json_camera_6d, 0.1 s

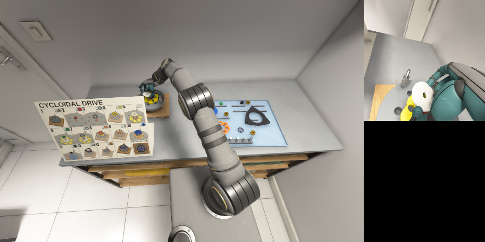R -189 -136 776, -20 77 60, -84 -45 30, 25, tips 13 14 90, 13 65 91, 5 38 53. Base. Head -6 57. Camera 689, 0 -55 -83
{"arm": {"position": [-0.189, -0.136, 0.776], "rotation": [-0.505, 0.444, -0.740, -0.839, -0.454, 0.300], "gripper": 0.025, "thumb": [0.013, 0.014, 0.090], "index": [0.013, 0.065, 0.091], "middle": [0.005, 0.038, 0.053]}, "base": [0.000, 0.000, 0.000], "head": [-0.103, 0.987]}

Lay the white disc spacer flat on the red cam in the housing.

{"arm": {"position": [-0.189, -0.132, 0.780], "rotation": [-0.505, 0.444, -0.740, -0.839, -0.454, 0.299], "gripper": 0.010, "thumb": [0.013, 0.019, 0.090], "index": [0.014, 0.059, 0.090], "middle": [0.005, 0.037, 0.054]}, "base": [0.000, 0.000, 0.000], "head": [-0.103, 0.987]}
